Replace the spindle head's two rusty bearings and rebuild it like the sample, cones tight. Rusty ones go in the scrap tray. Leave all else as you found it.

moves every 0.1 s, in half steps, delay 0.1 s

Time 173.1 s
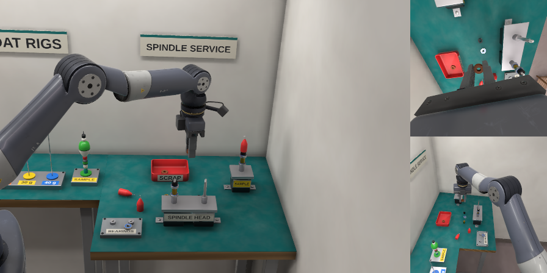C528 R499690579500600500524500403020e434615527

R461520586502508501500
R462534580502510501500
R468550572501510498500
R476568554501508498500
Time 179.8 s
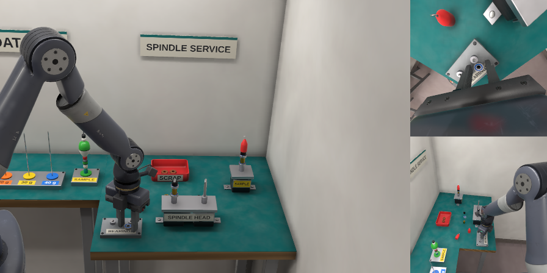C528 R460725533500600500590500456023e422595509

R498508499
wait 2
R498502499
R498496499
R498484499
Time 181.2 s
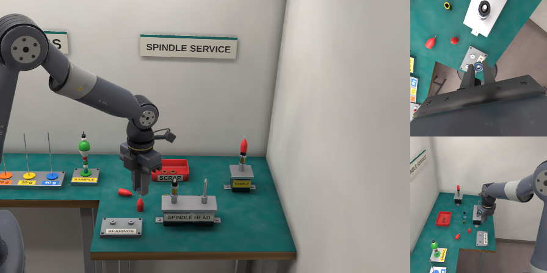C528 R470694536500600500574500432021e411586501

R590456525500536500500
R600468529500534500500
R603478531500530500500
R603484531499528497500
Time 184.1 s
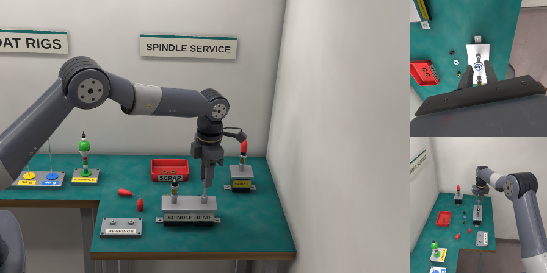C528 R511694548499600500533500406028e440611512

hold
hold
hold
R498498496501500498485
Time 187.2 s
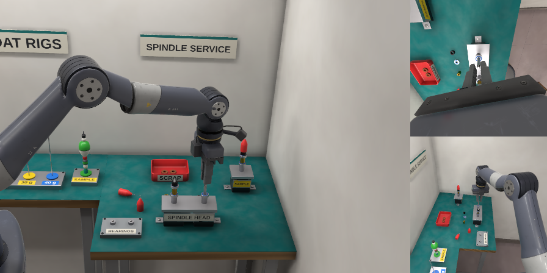C528 R511691548500600500533500406013e439610512

R429500555
R418522560500500500505
R421544560
R431560551
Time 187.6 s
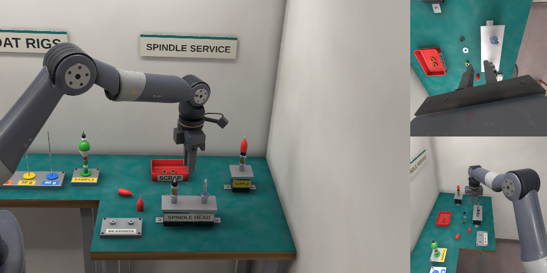C528 R497691560500600500533500406026e430604516

R445578539
R461586525
R476578513
R487564506
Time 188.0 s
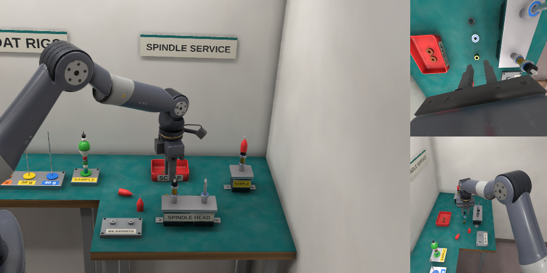C528 R485707569500600500533500406026e428606523

R496540500
R499522497
R499508497
hold
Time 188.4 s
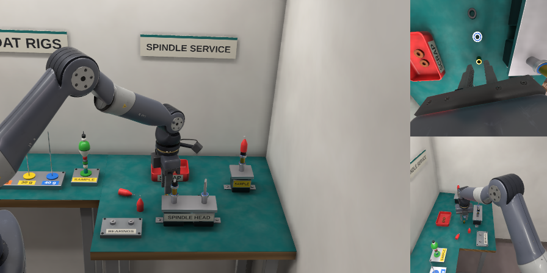C528 R484717570500600500533500406026e430611526

hold
hold
R502506497
R504518498
R504530498
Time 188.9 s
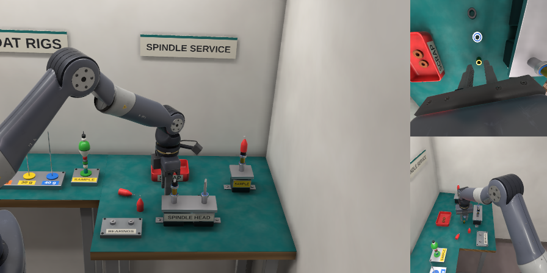C528 R484719570500600500533500406026e431612526

R499534497
R499524497
R498510499
R498502499
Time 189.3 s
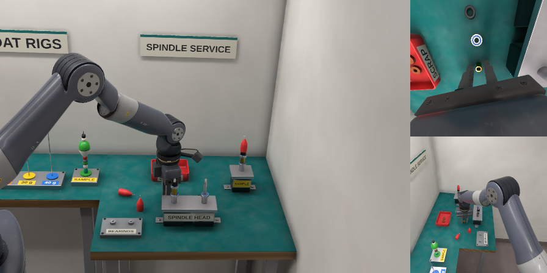C528 R484725570500600500533500406026e433615528

hold
hold
R499498497500502500474
hold
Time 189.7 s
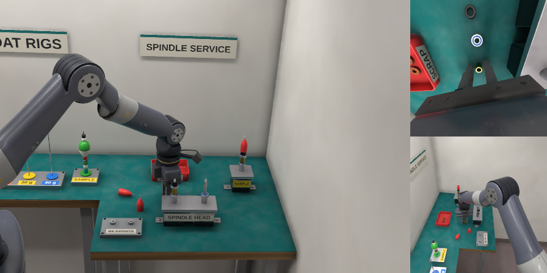C528 R484726570500600500533500406026e433615528

hold
hold
hold
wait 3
R498494499
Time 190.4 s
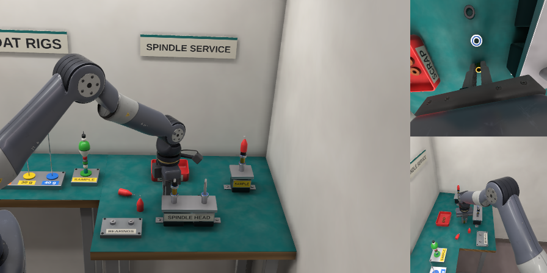C528 R484726570500600500532500405012e433615528

R498488499
R499480497
R499470497
R499444497
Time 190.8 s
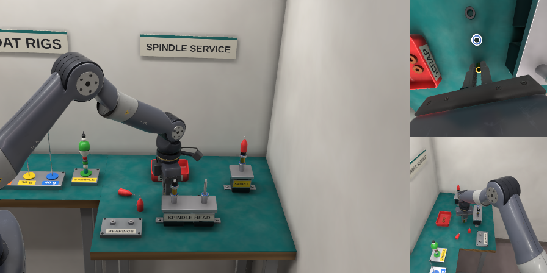C528 R484723570500600500532500405012e433614527

R502418497
R508402491
R517400484
R529402476
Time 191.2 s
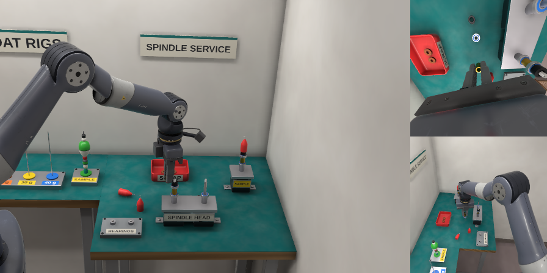C528 R486705569500600500532500405012e428607523

R543412465
R556426455
R566438447
R572454441
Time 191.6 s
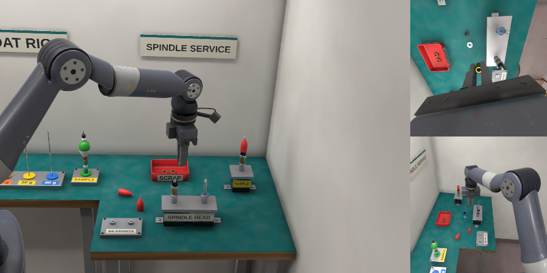C528 R496687561500600500532500405012e429603517

R573468439
R559486450
R543502465
R520510482
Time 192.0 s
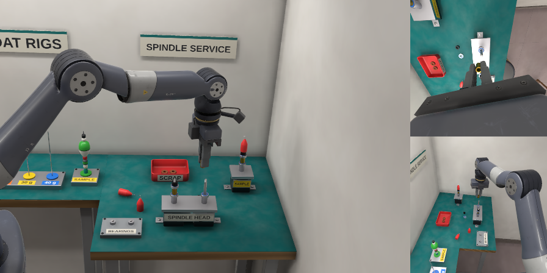C528 R510681549499600500532500405012e436607512

R505512491
R498508499
R498502499
hold
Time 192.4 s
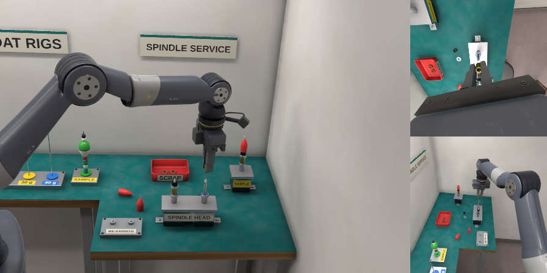C528 R512684548500600500532500405012e438608511

hold
R498508499503498499500
R497520501
R498528499
R498530499
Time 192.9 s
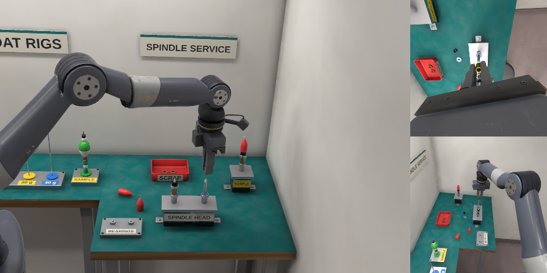C528 R512686548500600501533501406012e438609511

R498528499
R498528499
R498532499
R499536497
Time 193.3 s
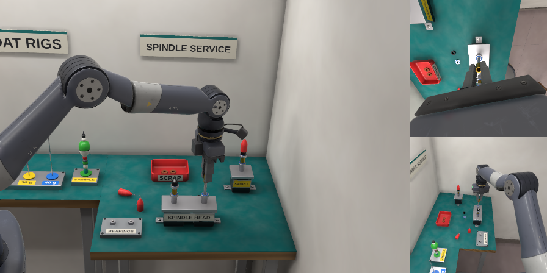C528 R512693548500600501533501406012e439610512

R499536497
R498532499
R498522499
R498508499
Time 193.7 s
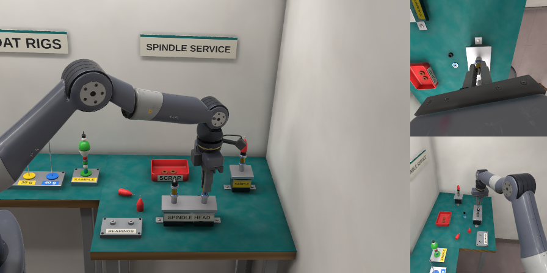C528 R512701548500600501533501406012e441613513

hold
R499500497500500500512
hold
hold
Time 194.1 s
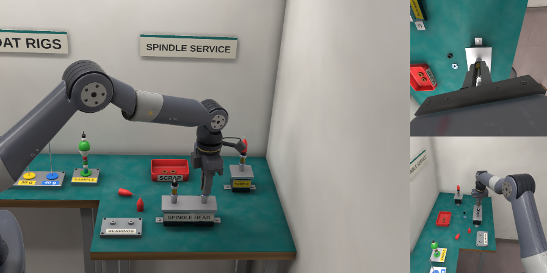C528 R512702548500600501533501406016e441613513

R498498499
hold
hold
R498486499
R498468499
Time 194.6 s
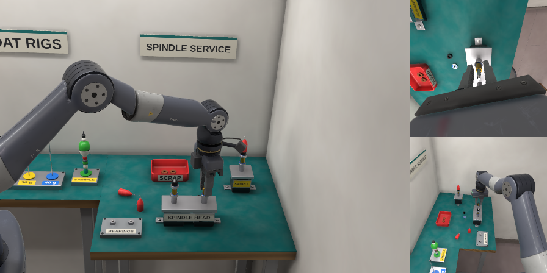C528 R512702548500600501533501406024e441613513

R499442497
R496428502500500500503
R483446525
R466476552500500500504
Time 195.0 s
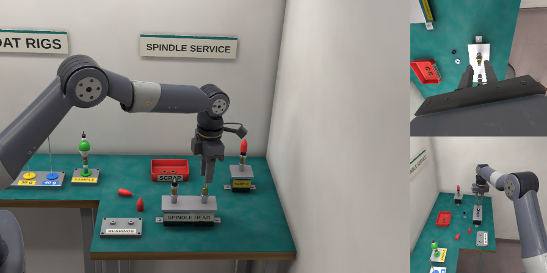C528 R511690549500600501533501406027e439610512

R455512569
R450540573
R457564563
R466576552
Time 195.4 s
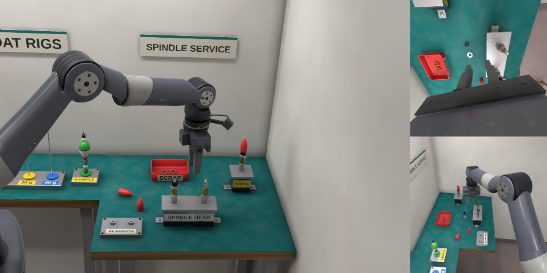C528 R502694564500600500533500406031e435610518

R476588535
R486590519501500498503
R491578506
R496556500
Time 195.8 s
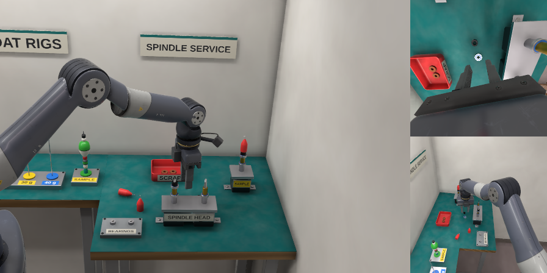C528 R498716571500600500533500406034e437618526

R498536499
R499520497
R499506497
hold
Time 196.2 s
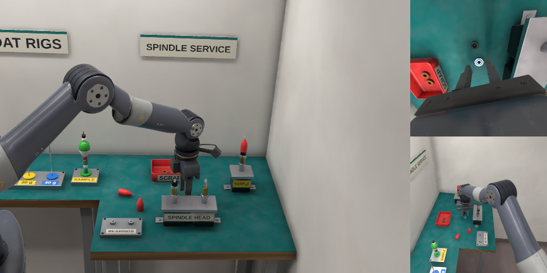C528 R498721571500600500533500406034e438621527

hold
R499506497499500502500
R501514498
R501522498
R499524497
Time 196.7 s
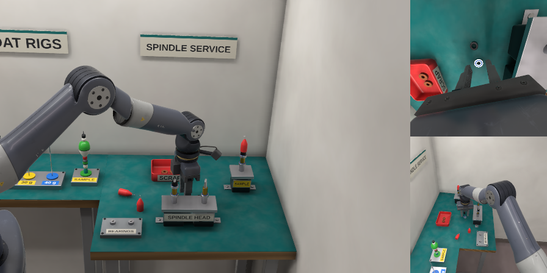C528 R498723571499600500533500406034e439622528

R499518497
R499510497
hold
hold
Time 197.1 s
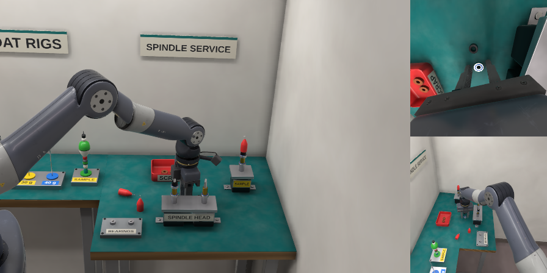C528 R498727571500600500533500406034e440625528

hold
R498498499500500500466
hold
hold
hold
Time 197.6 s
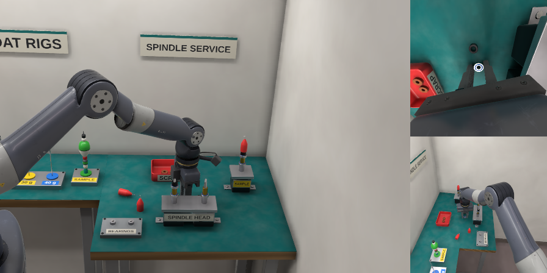C528 R498727571500600500533500406021e440625528

hold
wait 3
R499494497
R499488497
R499480497
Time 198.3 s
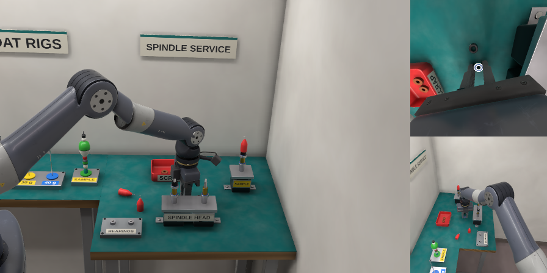C528 R498727571500600500533500406020e440624528

R498470499
R500448500
R501426498
R502408497
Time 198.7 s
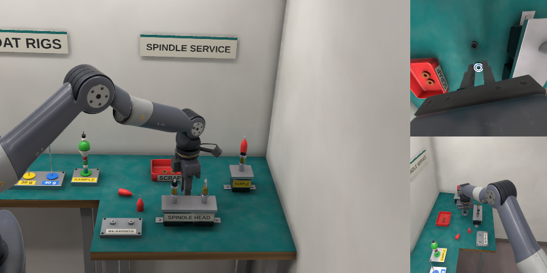C528 R498718571500600500533500406020e439621527

R504404490
R510404480
R518408467
R528420451
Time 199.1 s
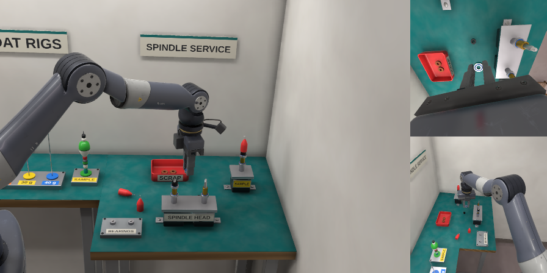C528 R500697568500600500533500406020e435613523

R535434439
R541448429
R541464429
R533486443
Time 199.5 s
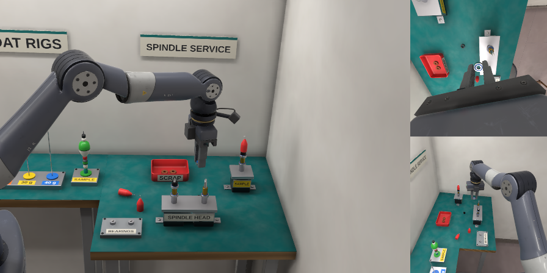C528 R508684555500600500533500406020e436608515

R521502461
R508510479
R500510493
R498506499
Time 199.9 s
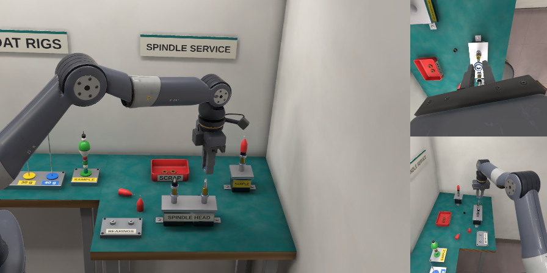C528 R512685548499600500533500406020e438609511

hold
hold
hold
R497508498
R497520498
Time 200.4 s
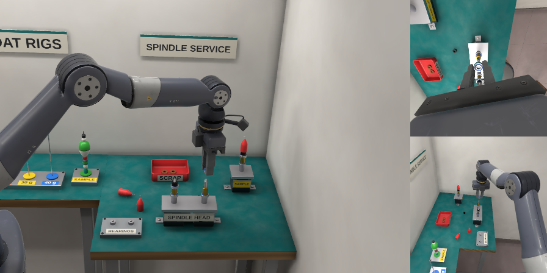C528 R512686548500600500533500406020e438609511

R497528498
R498532499
R498530499
R498524499501500498500
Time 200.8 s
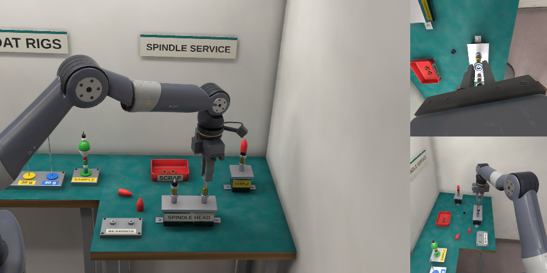C528 R512692548499600500533500406020e439610512

R498516499
R501510498500500500510
R501508498500500500508
R499502497
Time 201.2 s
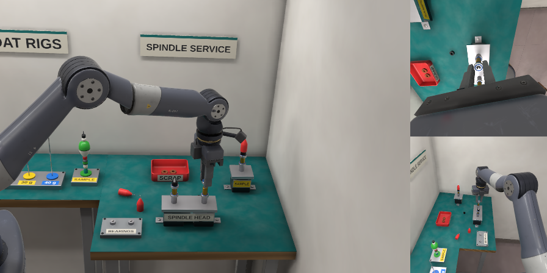C528 R512695548500600500533500406025e440611512

hold
hold
R498488499
R498480499
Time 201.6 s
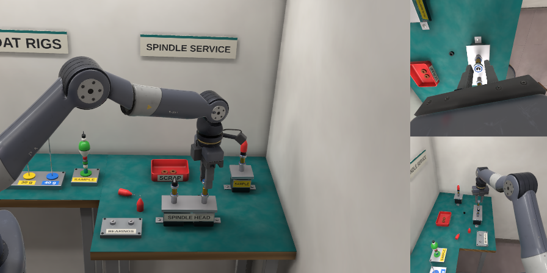C528 R512696548500600500533500406028e440611512

R498480499
R498486499
hold
hold
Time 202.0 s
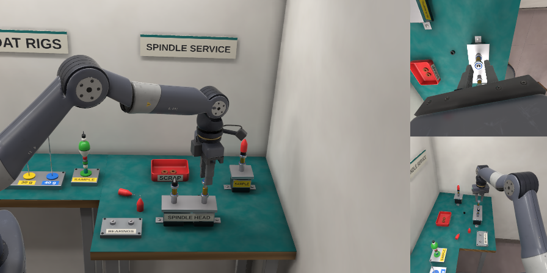C528 R512692548500600500533500406028e439610512

R499498497500500500484
hold
hold
R498498499
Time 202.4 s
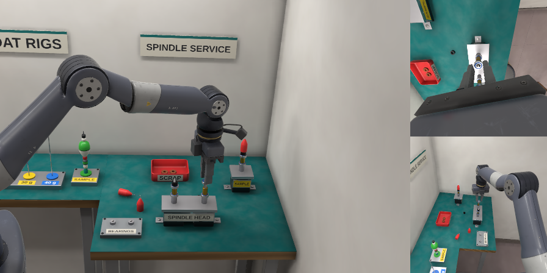C528 R512692548500600500533500406018e439610512

R498500499
R498510499
R498522499
R498532499
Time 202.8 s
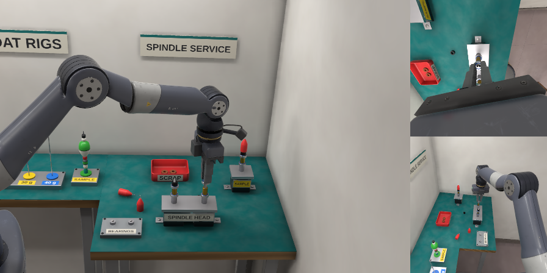C528 R512693548500600500533500406012e439610512

R498546499
R498544499
R498534499
hold
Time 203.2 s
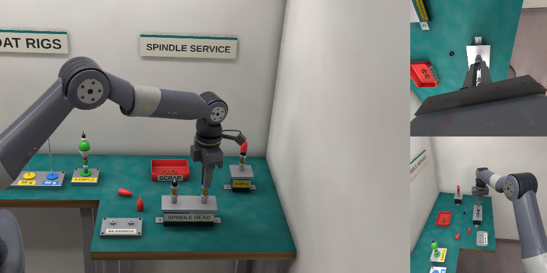C528 R512697548501600500533500406012e440611512

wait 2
R498518499
R499504497
R499476497
R498448503500500500505
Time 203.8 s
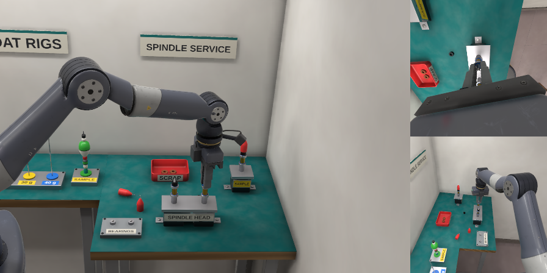C528 R512697548500600500533500406012e440611512

R494452529
R490476558500500500510
R488512577
R487538582500500500504
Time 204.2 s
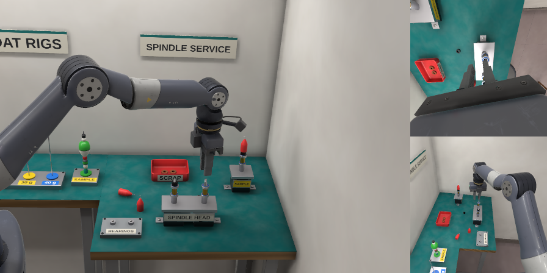C528 R511689555500600500533500406025e439611515

R488560573
R489576559
R492586540
R495586520
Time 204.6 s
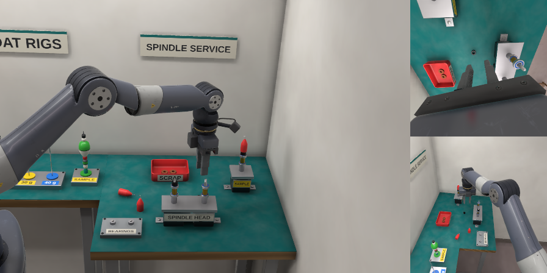C528 R509701571500600499533500406029e441622525

R496574507
R497554501
R498534499
R499518497
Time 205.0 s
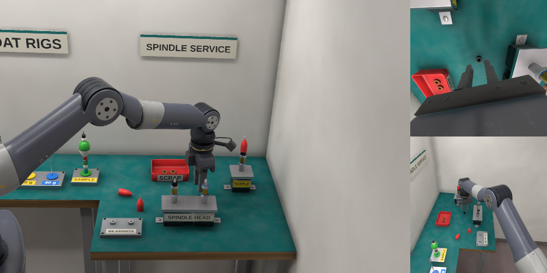C528 R508718574500600500533500406029e443630528

hold
R499500497
hold
hold
R499506497
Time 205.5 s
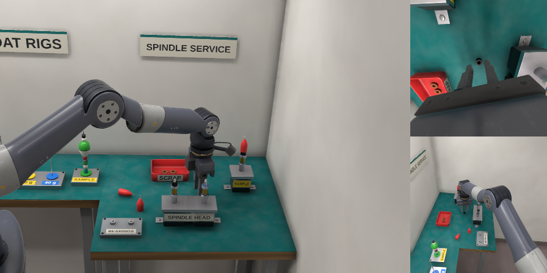C528 R508720574500600500533500406029e444631529

R502516497
R502526497
R499528497
R498520499
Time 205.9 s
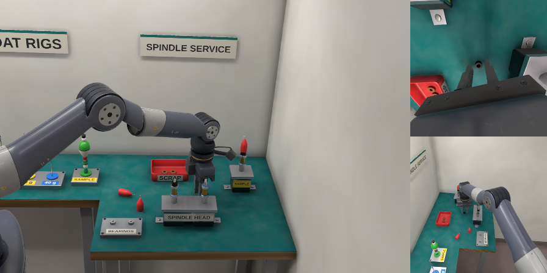C528 R508725574500600500533500406029e445633529

R498510499
hold
hold
R499498497500500500471
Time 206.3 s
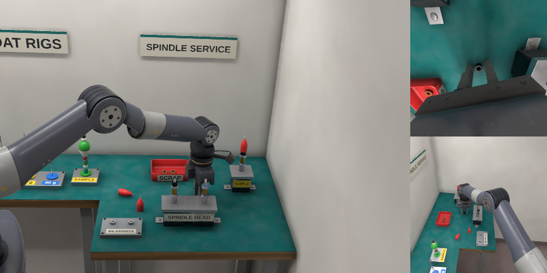C528 R508727574500600500533500406029e445635529

hold
hold
hold
hold
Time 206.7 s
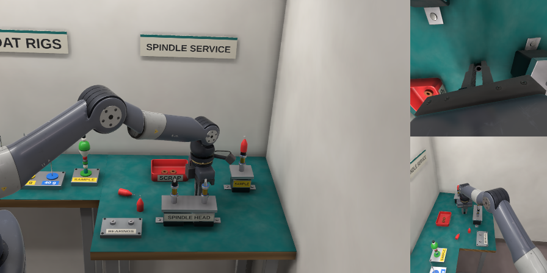C528 R508727574500600500533500406015e445635529

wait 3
R498494499
R498488499
R498480499
R499470497
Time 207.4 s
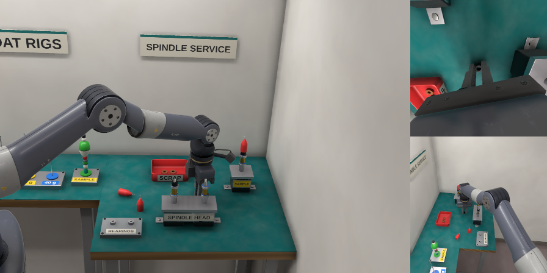C528 R508725574500600500533500406015e445634529

R499448497
R499424497
R500408496
R501404491
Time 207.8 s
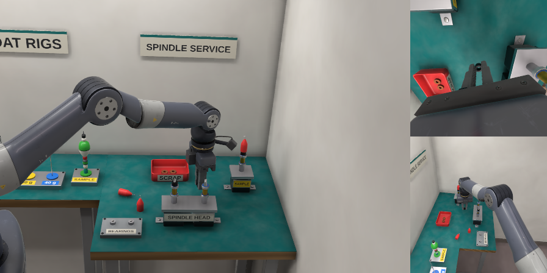C528 R508713574500600500533500406015e443629528

R503404480
R505410465
R507420446
R508432430
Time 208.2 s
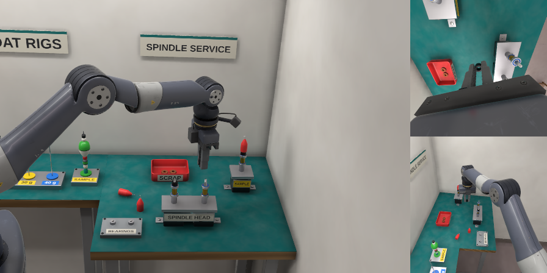C528 R509693568500600500533500406015e440620524

R510448419
R510462419
R508484434
R504502455
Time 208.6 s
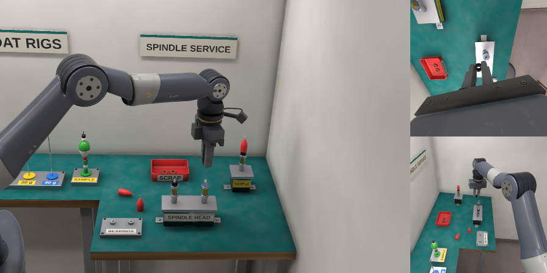C528 R511683552500600500533500406015e438610514

R500510477
R498510492
R498506499
R498502499
